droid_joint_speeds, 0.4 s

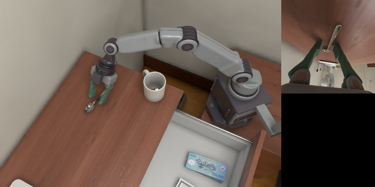R joints 19 45 60 31 58 114, 590 -103 879, 46 31 -83, -56 83 -1, 33. Camera 556 379 1768, -12 -44 -89, -95 32 -3

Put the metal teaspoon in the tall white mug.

[0.00, 0.02, -0.01, -0.01, 0.01, 0.01, 1.00]
